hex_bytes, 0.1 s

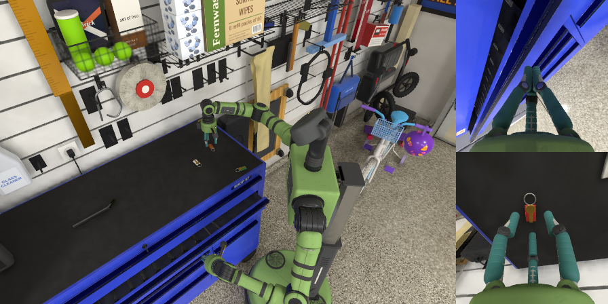R -118 1065 1227, 0 100 0, -56 0 -83, 49. L -135 1306 669, -48 64 60, 88 38 30, 2. Camera 1376, -1 68 73, 100 2 0

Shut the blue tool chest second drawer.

8037FD84280080080086283E7DD857800800800FFF
